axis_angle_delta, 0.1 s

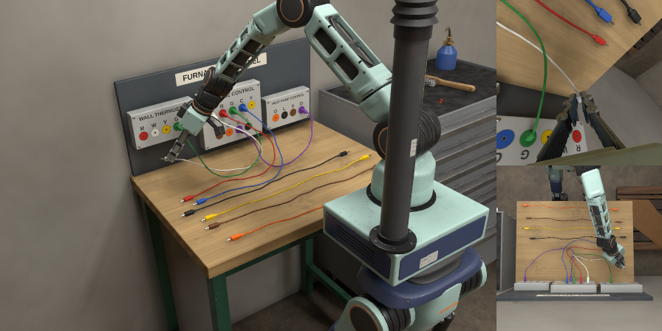R 652 293 111, 39 42 -82, -73 68 0, 11. Base. Camera -622 742 785, 77 -42 -48, -51 -86 -6

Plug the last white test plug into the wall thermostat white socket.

position: 0.2 0.2 1.0; rotation: 0.00 0.00 -1.00 9.0; gripper: 0.0
base: 0.0 0.0 0.0
